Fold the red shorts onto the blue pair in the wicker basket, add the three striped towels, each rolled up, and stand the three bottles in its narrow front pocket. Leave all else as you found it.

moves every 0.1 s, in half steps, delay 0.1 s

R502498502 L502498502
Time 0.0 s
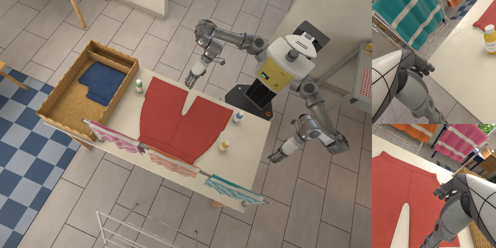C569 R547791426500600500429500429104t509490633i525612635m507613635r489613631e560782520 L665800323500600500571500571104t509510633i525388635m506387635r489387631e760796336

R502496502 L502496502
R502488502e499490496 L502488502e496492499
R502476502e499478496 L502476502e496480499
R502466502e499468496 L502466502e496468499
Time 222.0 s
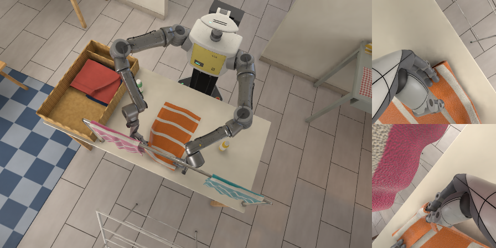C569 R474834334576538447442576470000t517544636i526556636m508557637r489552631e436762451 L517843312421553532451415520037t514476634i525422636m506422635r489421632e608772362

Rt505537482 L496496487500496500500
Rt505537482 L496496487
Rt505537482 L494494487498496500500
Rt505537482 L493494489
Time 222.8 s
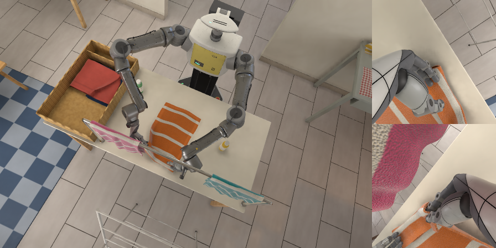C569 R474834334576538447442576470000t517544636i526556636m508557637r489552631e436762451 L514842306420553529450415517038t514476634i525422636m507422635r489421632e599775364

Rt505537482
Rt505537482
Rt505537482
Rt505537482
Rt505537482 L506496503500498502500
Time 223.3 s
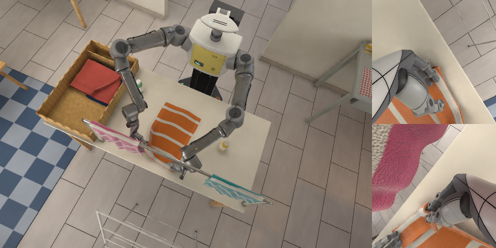C569 R474834334576538447442576470000t517544636i526556636m508557637r489552631e436762451 L514842305420553528450415518038t514476634i525422636m507422635r489421632e599775364

Rt505537482 L510492499500494502500
Rt505537482 L515488492497488504500
Rt505537482 L520488487497484506500
Rt505537482 L525490483497480508500
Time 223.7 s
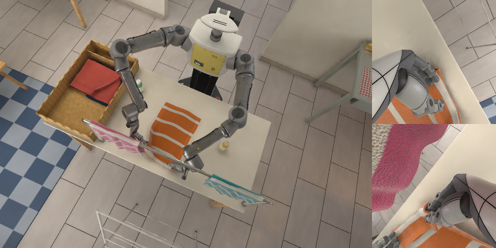C569 R474834334576538447442576470000t517544636i526556636m508557637r489552631e436762451 L516840303417551521451414515038t514476634i525422636m507422635r489421632e604773363

Rt505537482 L527496482497478508500e527492494
Rt505537482 L527500480497476508500
Rt505537482 L525504477497476508500m500501500
Rt505537482 L523510479497478508500
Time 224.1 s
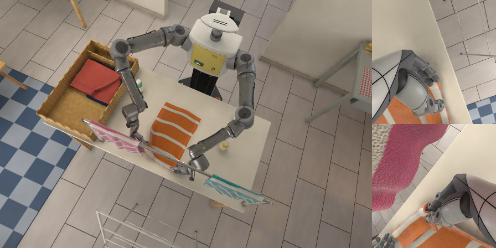C569 R474834334576538447442576470000t517544636i526556636m508557637r489552631e436762451 L521840297412547505454412508037t514476634i525422636m507422635r489421632e612770362

Rt505537482 L516514484497478508500
Rt505537482 L512516490497478508500
Rt505537482 L507516495497484508500
Rt505537482 L504512499497490506500
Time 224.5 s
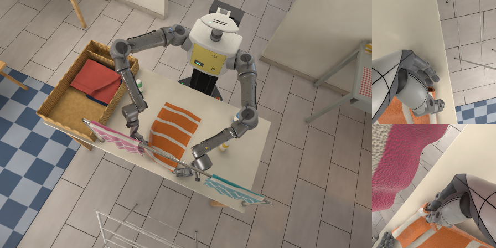C569 R474834334576538447442576470000t517544636i526556636m508557637r489552631e436762451 L523844293409541490458409503037t514476634i525422636m507423635r489421632e617770361

Rt505537482 L502506502
Rt505537482 Lm500498500
Rt505537482 L500502502
Rt505537482 Lm500497500
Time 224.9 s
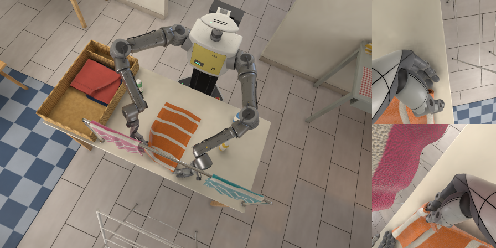C569 R474834334576538447442576470000t517544636i526556636m508557637r489552631e436762451 L524845293410541488458409503036t514476634i525422636m506425635r489421632e617770361

Rt505537482 L500502502500500502500m500496500
Rt505537482 L498504502502498502500
Rt505537482 L496508499506496503500m500496500
Rt505537482 L494512499508494503500m500496501
Rt505537482 L490514503508494503500m500495501
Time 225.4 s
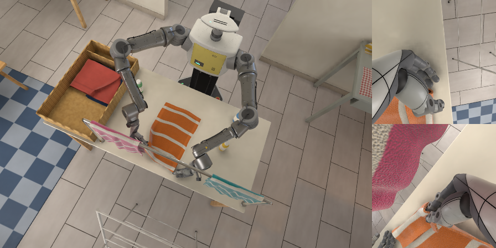C569 R474834334576538447442576470000t517544636i526556636m508557637r489552631e436762451 L523845292410541487458409499036t514476634i525422636m507424635r489421632e615771361

Rt505537482 L485514504507494505500
Rt505537482 L483514506507496507500
Rt505537482 L482514510m499494500
Rt505537482 L482514512501498506500
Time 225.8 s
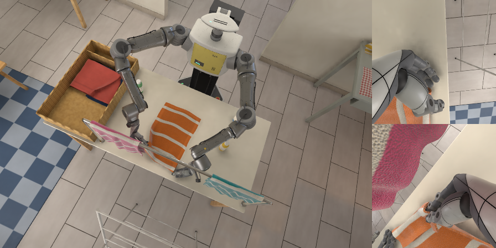C569 R474834334576538447442576470000t517544636i526556636m508557637r489552631e436762450 L522845292410542485458409493036t514476634i525422636m507424635r489421632e612773362

Rt505537482 L484512512501498506500m499493501
Rt505537482 L484514512503500507500m499492501
Rt505537482 L488514512505502507500
Rt505537482 L490514515505504507500m498492501
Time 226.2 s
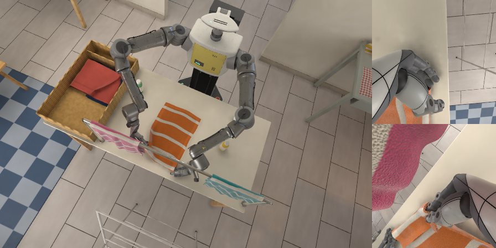C569 R474834334576538447442576470000t517544636i526556636m508557637r489552631e436762450 L520845293411543486458410492036t514476634i525422636m507424635r489421632e611773362

Rt505537482 L493514519505506507500
Rt505537482 L495514521505506507500m498491501
Rt505537482 L497514520505504507500
Rt505537482 L499514520505504507500m498490501
